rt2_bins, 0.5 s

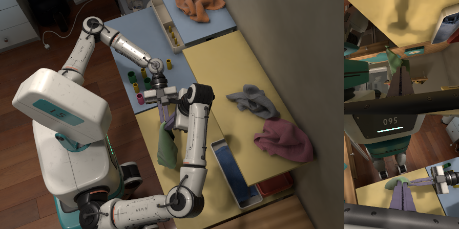R 361 -31 366, -38 23 -90, 44 89 4, 2. L 360 36 198, -20 -91 -36, 98 -21 0, 3. Base. Camera 267 -600 1515, 9 46 -88, 93 -35 -9

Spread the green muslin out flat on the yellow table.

0 126 130 119 126 129 85 255 124 154 134 157 122 136 246 128 128 128
